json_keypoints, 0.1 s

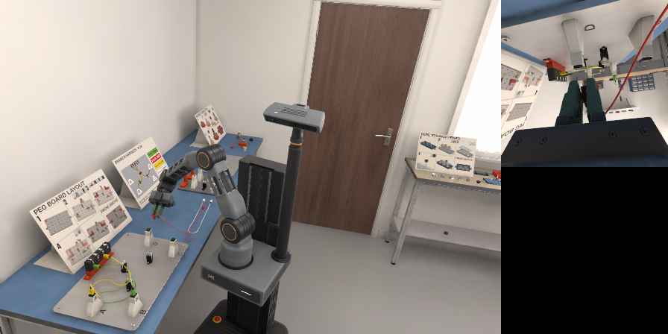R 127 -395 133, 74 22 -64, -28 96 0, 10. Base. Camera 1106 553 987, -82 -40 -41, -47 88 7
{"arm": {"points": [38.3, -420.9, 209.5, 131.2, -409.5, 132.9, 122.9, -380.8, 133.0]}, "base": [0.0, 0.0, 0.000]}

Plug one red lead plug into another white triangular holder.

{"arm": {"points": [49.8, -421.3, 207.5, 141.2, -405.0, 130.8, 135.6, -385.8, 130.9]}}
